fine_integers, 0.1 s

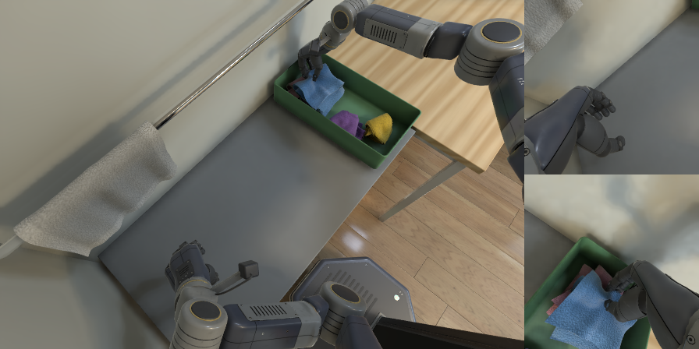R 641 -391 73, -27 5 -96, 96 0 -27, 6, tips 13 39 123, 22 59 125, 4 61 125, -13 55 122, -28 56 109. L 462 216 129, -2 -10 -99, -98 18 0, 45, tips 15 -17 124, 21 -77 125, 4 -77 125, -12 -77 122, -28 -80 109. Camera 315 171 775, 28 -28 -92, -74 -67 -3
64113,-39050,7339,-20594,-20478,2283,577,1282,3890,12325,2194,5866,12548,401,6068,12490,-1294,5457,12179,-2762,5606,10918,46206,21568,12916,19648,-23475,945,4499,1499,-1721,12432,2084,-7708,12534,408,-7732,12547,-1237,-7727,12178,-2765,-7979,10915

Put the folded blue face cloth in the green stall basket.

64790,-39069,6565,-20651,-20508,2269,0,1657,5308,11815,2090,4926,12227,428,5663,12328,-1286,5423,12161,-2769,5645,10919,46194,21556,12923,19644,-23471,951,4475,1513,-1692,12435,2097,-7734,12535,404,-7794,12560,-1241,-7750,12174,-2755,-8023,10918
